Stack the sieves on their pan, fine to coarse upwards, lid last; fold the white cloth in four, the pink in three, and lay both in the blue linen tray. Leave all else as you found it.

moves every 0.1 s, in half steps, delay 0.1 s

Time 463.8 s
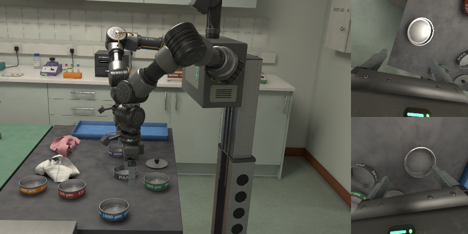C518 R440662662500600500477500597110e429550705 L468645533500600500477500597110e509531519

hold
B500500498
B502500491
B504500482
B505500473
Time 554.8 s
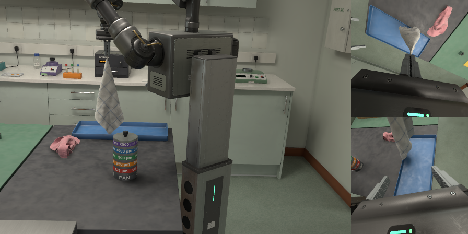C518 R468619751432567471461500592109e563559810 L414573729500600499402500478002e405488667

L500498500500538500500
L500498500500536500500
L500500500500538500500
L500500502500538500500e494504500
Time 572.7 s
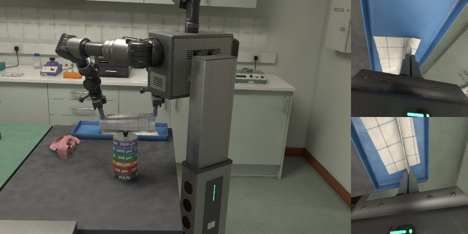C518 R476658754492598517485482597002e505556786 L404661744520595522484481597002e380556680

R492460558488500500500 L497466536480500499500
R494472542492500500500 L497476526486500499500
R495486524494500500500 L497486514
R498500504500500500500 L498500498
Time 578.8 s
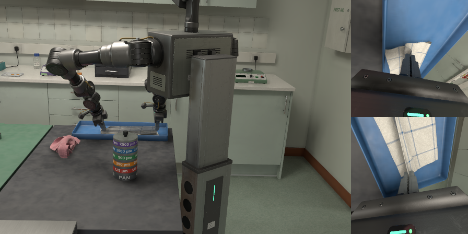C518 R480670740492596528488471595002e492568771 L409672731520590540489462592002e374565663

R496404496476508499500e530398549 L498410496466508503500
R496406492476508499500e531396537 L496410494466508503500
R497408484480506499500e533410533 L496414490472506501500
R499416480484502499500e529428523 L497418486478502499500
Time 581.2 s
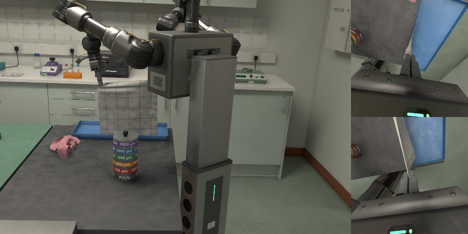C518 R479605723493600493495507600002e510515779 L407611719521597493495508600002e383518666

hold
hold
hold
hold
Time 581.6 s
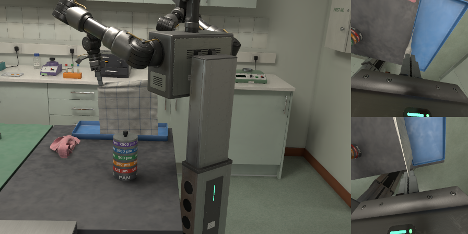C518 R479605723493600493495507600002e510515779 L408611719521597493495508600002e383518666

hold
hold
hold
hold
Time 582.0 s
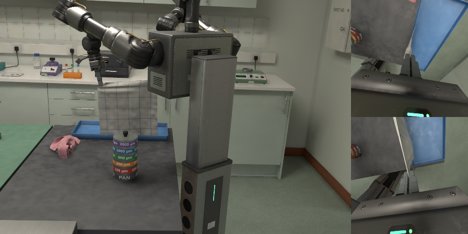C518 R479605723493600493495507600002e510515779 L408611719521597493495508600002e383518666

hold
hold
hold
hold
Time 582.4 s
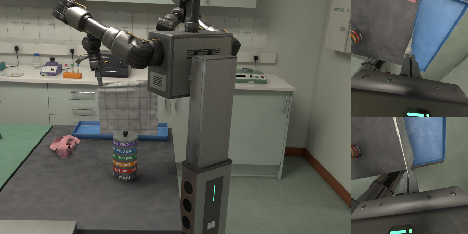C518 R479605723493600493495507600002e510515779 L408611719521597493495508600002e383518666

hold
hold
hold
hold
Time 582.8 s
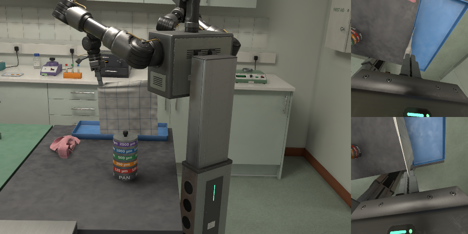C518 R479605723493600493495507600002e510515779 L408611719521597493495508600002e383518666

hold
R500504510 L500504510
R499510524502500500500 L499508524
R498520546504500500500 L498516546504502500500
R498530562504500500500 L498526564506502502500
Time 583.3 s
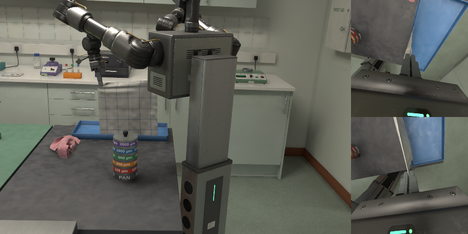C518 R479607726493600494495506600002e512517782 L407612722522597494495507600002e384519670

R495542568504500500500 L497538570506500502500
R496552564506500500500e513534528 L498550566508500500500
R498560556508500500500e505538522 L496560558508500500500
R496564548508500502500e501544518 L496566548508500500500
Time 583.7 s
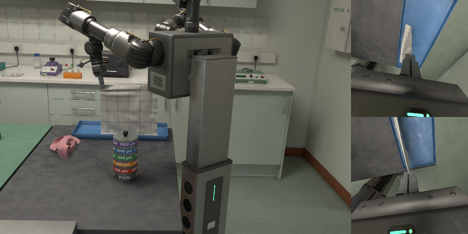C518 R479617741494600497495502600002e515525789 L407621737521598498496503600002e386527682

R496566544506500502500 L496566544508498502500
R496566546506500500500 L496566546506500502500
R498568548506500500500 L498568550506500500500
R498568546508500500500 L498568546508500500500
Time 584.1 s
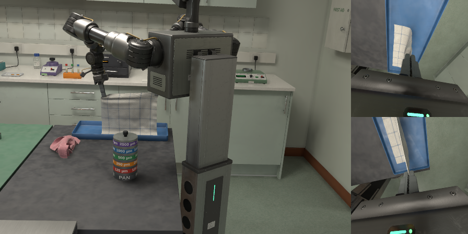C518 R478632751493600502495497600002e516537793 L406636747521598503496498600002e389539691

R499570534508500502500 L499570534510500502500
R499570514510500502500 L497568520514500503500
R502568490512500500500 L500562498518500501500
R501564468516500501500e445548462 L501556480522500501500
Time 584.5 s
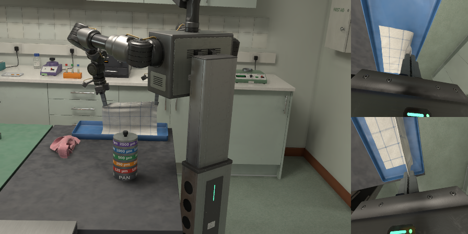C518 R478647757493599509495491599002e512550792 L406651754520597511496490599002e388550692

R502560458516500501500e434546448 L501554470524500501500e462538447
R504558454516500501500 L501552466524500501500
R504558456516500503500 L503548470524500501500
R508564458514500503500 L507554468524500501500
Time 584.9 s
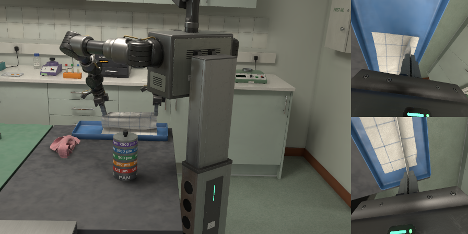C518 R478661748492598520495480598002e498561780 L406663748519594527496473596002e381559680

R506560458514500501500 L505552470524500501500
R504560456516500501500 L503552468524500501500
R504558456516500501500 L501550470522500501500
R504554458514500501500 L501548470522498503500
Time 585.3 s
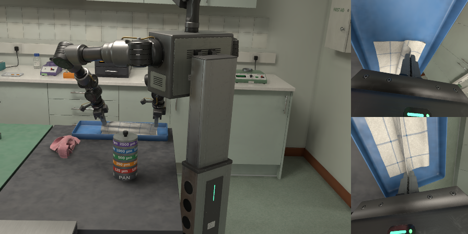C518 R479674739492595531495469595002e489575764 L407674741519588543496457590002e376571668

R503542470510500500500e478540439 L503536478518498503500
R503526482506500500500 L503522486510500500500
R504512494 L502512496504500500500
hold
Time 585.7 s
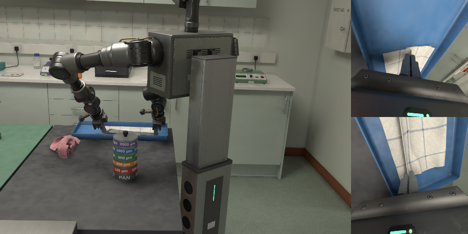C518 R479682733491592537495462592002e485581755 L407681737518583553496447585002e376577662

R502504500
hold
R500502500500502500513 L500506496498502498513
hold
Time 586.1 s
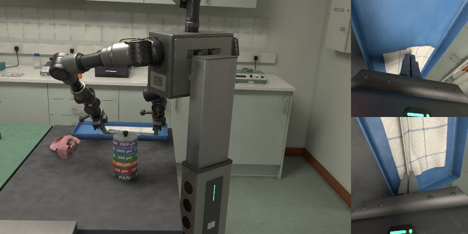C518 R479682733491592537495462592002e485581754 L408681737517583553496446584002e376577661

R502504500498500500500 L500506498496500500500
hold
hold
hold
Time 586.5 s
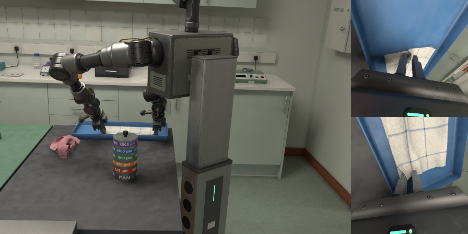C518 R480682733491592537495462593015e485582754 L407681737518583553496447585015e376577661

hold
R500500498 L500500496496500498500
R500496492 L502498488492500498500
R500494488 L503496482490500498500
R501494486 L501494478488500498500
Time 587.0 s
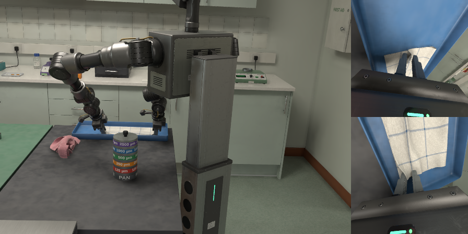C518 R479682732491592537495463593015e485581753 L408681735519585550496450587015e375576662

R501494486496500500500 L501496476484500499500
R503494486492500500500 L501498476480502499500
R502492490488500500500 L503500474476502497500
R500492492486500499500 L503500472474500499500
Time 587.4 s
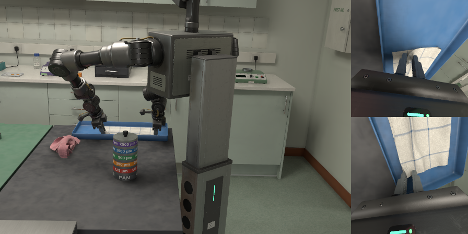C518 R480681728491594533495466594015e485580755 L408681730520590538496462592015e375572665

R500490494486500499500 L505494476478500499500
R500484494484500499500 L503484484482500499500
R498472498478500497500 L502470490480500499500e503478518
R496464500472500497500 L504456496478500499500
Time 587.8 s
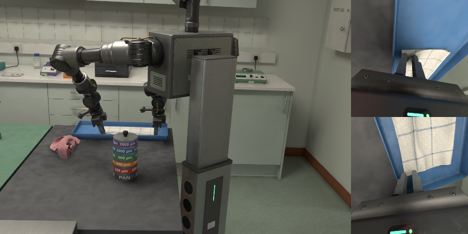C518 R480677727492597522495478597015e490577765 L408678725520595523495477597015e376567669

R494462502472500499500 L504454498478500499500
R496466502476500499500 L504460498480500499500
R498476502482500499500 L504472498486500499500
R498486498488500500500 L502484498492500500500
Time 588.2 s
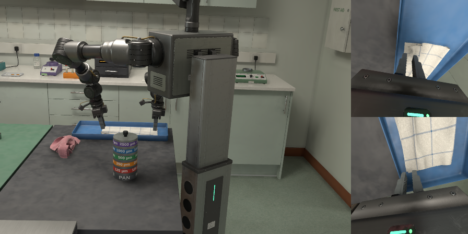C518 R479670728493600503495496600015e498572777 L409669725521597509495492600015e378560674

R496492498 L500492498
hold
R500500500 L500500498
hold
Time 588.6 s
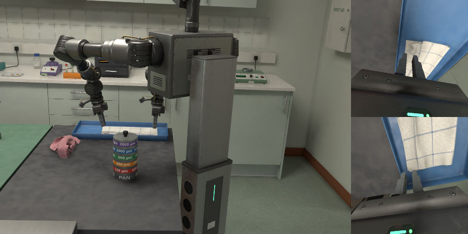C518 R478668727493600500495500600015e499571779 L409668724521598507495494600015e378559675

hold
hold
L502500500500490500540
L504500502498478500540
L510500502496458500540
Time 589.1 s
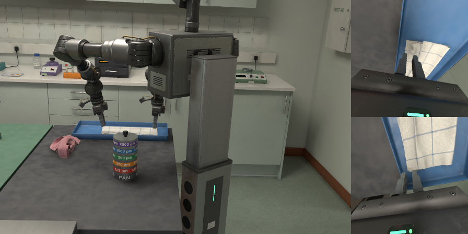C518 R478668727493600500495500600015e499571779 L409668724521598508490494599015e378560675

L516500505496440502540
L518500505496426504540
L518500505496416504529
L518502503496410504500
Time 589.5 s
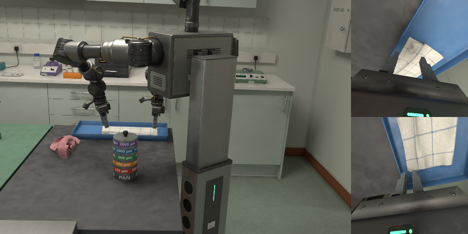C518 R478668727493600500495500600015e499571779 L412668725514598513445497584069e378563673

L518502503494412504500e509512520
L518502503494412502500e515508531
L518500503494410502500
L518500501494410502500
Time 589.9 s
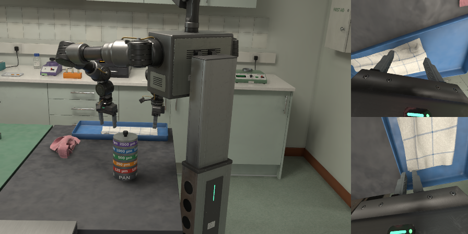C518 R478668727493600500495500600015e499571779 L416668726503599515408497540076e379565677

L520500501494410502500
L524500501496410500500
L528502501496410496500
L526502499496410494500e519514527
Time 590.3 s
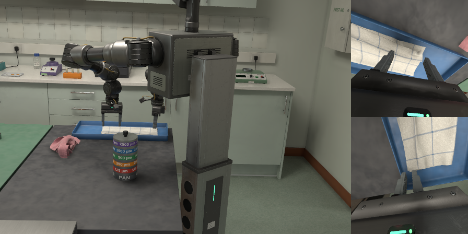C518 R478668727493600500495500600015e499571779 L421668726494599509406498465076e385570686

L524500501496412494500e517508525
L526500501496410494500
R500500500500498500540 L528502501496410496500
R496500508500492500540 L528502499496412496500e517498525
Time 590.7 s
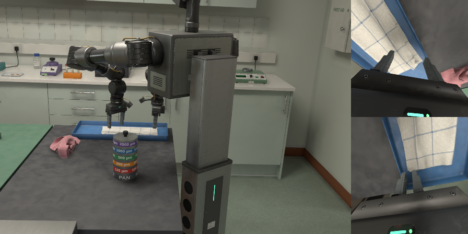C518 R478668727493600500495500600015e499571779 L426668726495600502448499415076e389573690

R491500522500480500540 L528500501498410494500e515492523
R482500541500462500540 L526500503500410494500
R472500559500446500540 L526502503500412494500
R461498575498432502527 L524500503502410496500e504498506
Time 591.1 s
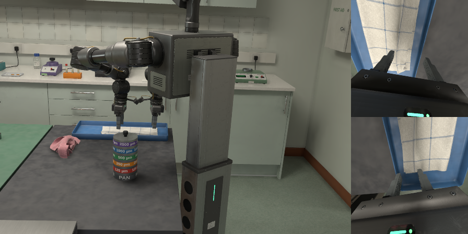C518 R475668734493600498474500596056e503569784 L433669726499600499513499401076e391574693

R455498580498422502500 L522500503504412496500e504496506
R447500574500416502500 L522500505506412496500e502512498
R438500564500414502500 L522500503506410496500e502518496
R426500545500416502500 L520500501506412496500
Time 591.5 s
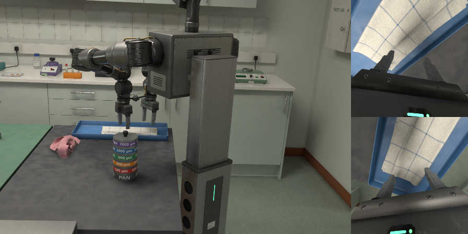C518 R465669750495600494425500566076e505563786 L438669727501600503571501430076e392575693

R417500531500416502500 L520500503506412496500e508508506
R419502517500424500500 L520502503504420496500e511498514
R428502511500436502500e454516446 L518502503504430498500e509500514
R448502506500454502500e471526463 L514500503504450498500
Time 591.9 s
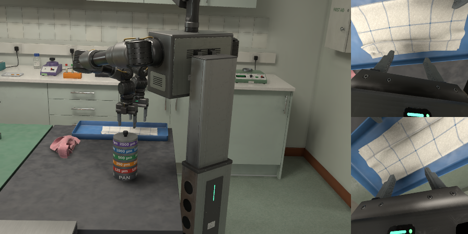C518 R448669757499600491401501513076e495562776 L442669728501600507599501485076e394576695

R470502503500472502500e487524479 L510500502502470498500
R486500501e490510490 L504498502500486500500
R496500500502496500500e496504494 L502500500500496500500
hold
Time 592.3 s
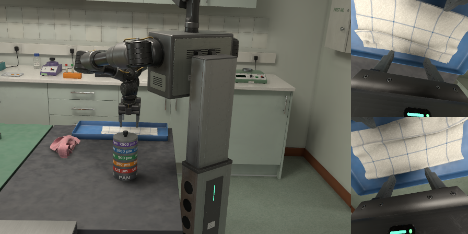C518 R442669757500600491400500495076e492565772 L443669728499600508600500505076e394577696

L500500498
L500500500
R500508500 L500508500
R500520500e504526498 L500520500
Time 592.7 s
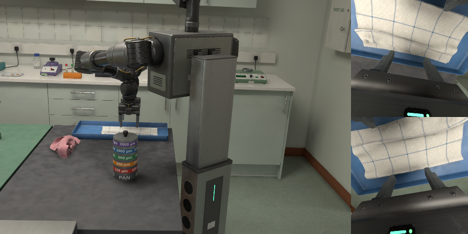C518 R442669757500600492400500494076e492566772 L443669728500600509600500505076e394578696

R500536500e504544494 L498534500
R500548500e499544486 L498546502
R498552500e497540480 L498552500
R498550500e499544480 L498550500
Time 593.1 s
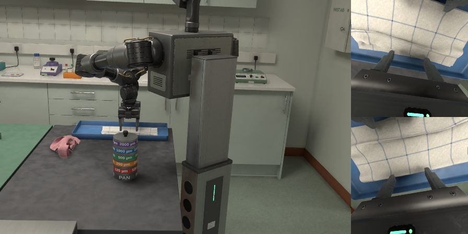C518 R442678757501600492400500495076e492575769 L443678728500600508600500505076e395584694

R500540498e501540484 L500540500
R502526498500500500490e502528490 L500526500500500500490
R500512500 L500512500
R502512500500500500490 L498512500500498500490
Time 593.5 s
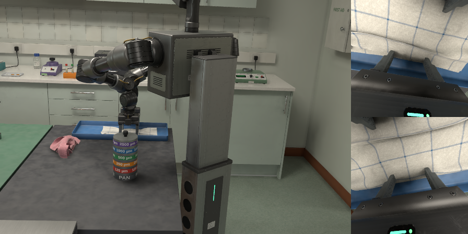C518 R441684757500600492400500495075e492580767 L443684728500600509600500505076e396588693

R500512502498500500490 L498512500
R500512502498502500490 L496512500498500502490
R498512502500502500490 L496512500498500502490
R500512502500500500490 L496512500500500500490
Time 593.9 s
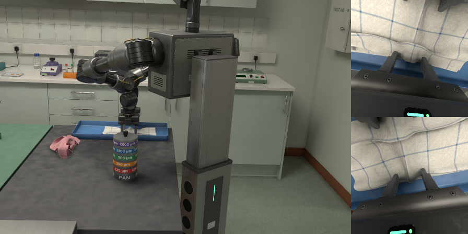C518 R442684757500600492400500495056e492580767 L443684728500600509600500505057e396588694

R500512502498500500490 L496512500500500500490
R500512502498500500490 L494512500498500502490
R500512502498500500490 L496512500498500502490
R500512500498500500490 L496512500500500502490
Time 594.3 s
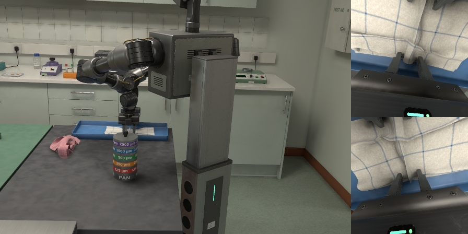C518 R442684757500600492400500495032e492580767 L443684728500600508600499505038e396588694

R500512502498500500490 L494512500500500502490
R500512502500500500490 L494512498498500502490
R498512502500500500490 L494512498498500502490
R498512500498500500491 L494512500500500502490
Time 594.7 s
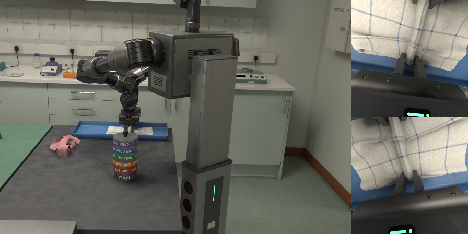C518 R442684757500600492400499495014e492580767 L444684728500600509600499505019e396588694

R500512500498500500493 L492512500500500502490
R500512500498500498495 L492512498498500502493
L492512498498500502493
R500510502500500500500 L494510498498500502493
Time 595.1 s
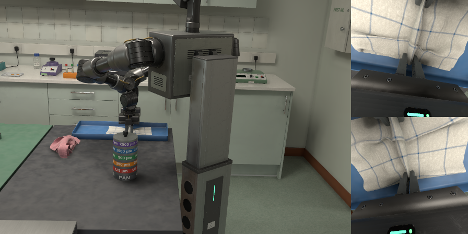C518 R442684757500600491400500495005e492580767 L444684728500600509600499505014e396588694

R502500502500502500500 L494500498
R504484502500506500500 L494484500500504500500
R508454502500510500500 L498454502500510500500
R514426501500512500500 L500426500500512500500
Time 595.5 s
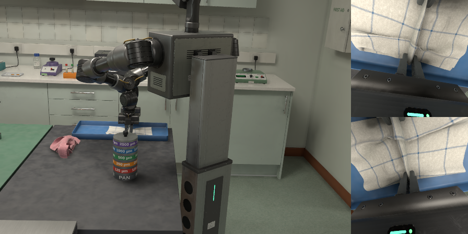C518 R442682757500600491400500498004e494577771 L442681728500600508600500503013e395585694

R522418497500514500500 L504418496500514500500e488436512
R526424493500514500500 L506426496498514500500
R520444493500514500500 L502444496498514500500
R516468493498514498500 L502466498500514500500
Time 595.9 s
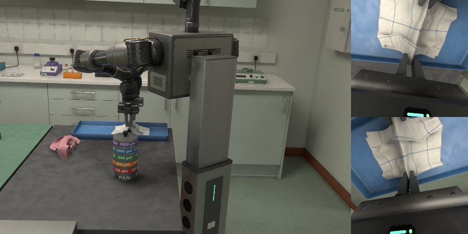C518 R447665756499600492400499508004e499567780 L443665728501600508600500492013e393573696

R516474491498520498500 L500474498500520500500e498466506
R523472487500526500500 L504472496500526500500e500454510
R533468481500532500500 L508468494500532500500e500454508
R539468477500536500500 L510468492498536500500
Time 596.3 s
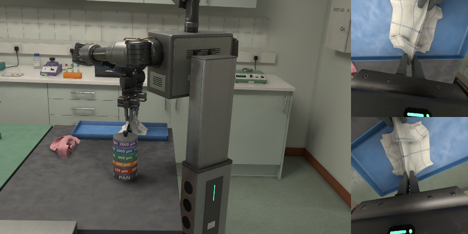C518 R451659754498600492403500525004e504565785 L444658727502600508597500476012e393564697

R541468475500538500500 L510468492500538500500
R541470475500538500500e519490519 L508470490500538500500
R539472475500538500500e513472515 L506472490500538500495
R541474473498536498500e508468510 L508474490500536500495
